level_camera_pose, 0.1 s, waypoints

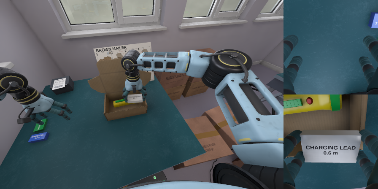R -38 407 353, 1 100 0, 99 -1 12, 78, tips 19 -47 131, 19 48 131, -19 47 131, -19 -48 131. L -407 402 225, 0 100 0, -98 0 -22, 93, tips 19 55 131, 19 -55 132, -19 -55 132, -19 55 131. Base. Head -9 47. Camera 534, 0 74 68, 100 0 0
R490602338501600500599499512078t500500500i500500500m500500500r500500500 L398600306500600500402500478093t500500500i500500500m500500500r500500500 B500500500 E500500

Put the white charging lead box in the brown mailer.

R477603334500600500598500521064t500514500i500479500m500480500r500520500 L398600306500600500402500478094 B500500499
